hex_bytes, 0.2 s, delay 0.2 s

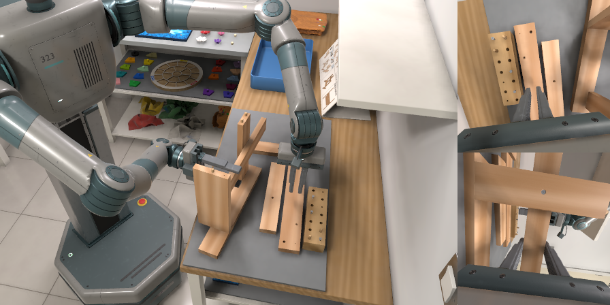R 15 869 769, 91 0 -41, 0 -100 0, 50. L 198 933 777, 1 100 0, -98 1 20, 15. Base. Camera 1818, -1 71 71, 100 1 0

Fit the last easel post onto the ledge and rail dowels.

800800800800800800B0E8028038A77FB80F7F2C19800800800
